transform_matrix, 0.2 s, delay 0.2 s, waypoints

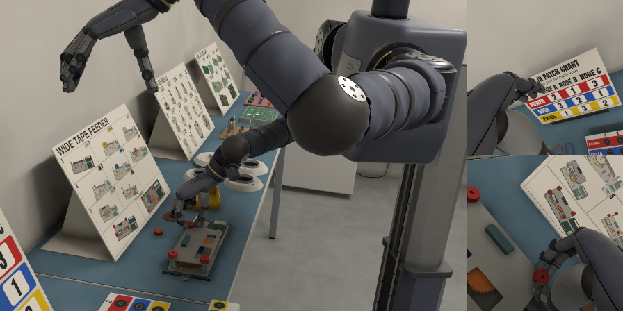R 409 -171 49, -1 1 -100, 100 4 -1, 13, tips 15 33 123, 23 62 124, 5 61 124, -10 42 56, -22 42 51. L 559 253 503, 0 0 -100, -100 0 0, 96, tips 15 12 123, 21 -106 124, 4 -106 125, -13 -107 122, -28 -104 102. Base. Camera 475 1068 699, -12 -93 -35, -99 10 7
right matrix: -0.042 0.999 -0.006 0.409 0.999 0.042 0.009 -0.171 0.009 -0.006 -1.000 0.049; gripper: 0.013; thumb: 0.015 0.033 0.123; index: 0.023 0.062 0.124; middle: 0.005 0.061 0.124; ring: -0.010 0.042 0.056; little: -0.022 0.042 0.051
left matrix: 0.000 -1.000 -0.001 0.559 -1.000 0.000 0.001 0.253 -0.001 0.001 -1.000 0.503; gripper: 0.096; thumb: 0.015 0.012 0.123; index: 0.021 -0.106 0.124; middle: 0.004 -0.106 0.125; ring: -0.013 -0.107 0.122; little: -0.028 -0.104 0.102
base: 0.000 0.000 0.000

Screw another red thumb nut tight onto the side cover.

right matrix: 0.757 0.654 0.000 0.409 0.654 -0.757 0.000 -0.171 0.000 0.000 -1.000 0.049; gripper: 0.000; thumb: 0.017 0.051 0.117; index: 0.022 0.053 0.121; middle: 0.005 0.054 0.121; ring: -0.011 0.042 0.056; little: -0.021 0.041 0.052
left matrix: 0.000 -1.000 -0.001 0.560 -1.000 0.000 0.000 0.254 0.000 0.001 -1.000 0.503
base: -0.001 0.000 -0.001
